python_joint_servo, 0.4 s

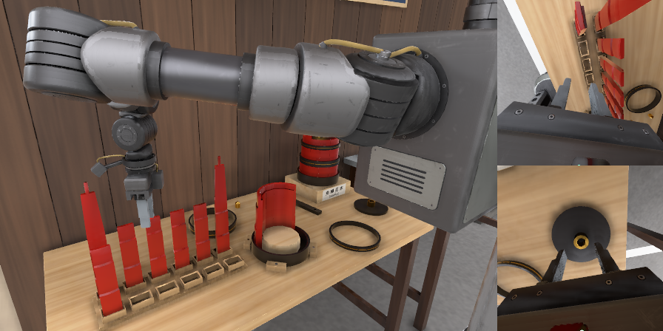R joints 81 49 -124 79 -49 2 -57, 498 -468 76, -1 0 -100, -1 -100 0, 54. L joints 108 60 -123 103 -72 6 13, 471 465 267, 0 0 -100, 89 -46 0, 35. Torso joints 825. Base. Camera -191 620 631, 78 -52 -35, -56 -83 0
right.servo_j([1.416, 0.857, -2.163, 1.377, -0.861, 0.029, -1.000])
right.gripper.move(0.054)
left.servo_j([1.892, 1.052, -2.144, 1.790, -1.252, 0.097, 0.233])
left.gripper.move(0.035)
torso.move(0.825)
base.move(0.000, 0.000, 0.000)

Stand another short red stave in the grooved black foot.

right.servo_j([1.416, 0.856, -2.163, 1.375, -0.861, 0.030, -1.001])
left.servo_j([1.838, 1.070, -2.164, 1.405, -1.239, 0.180, 0.288])
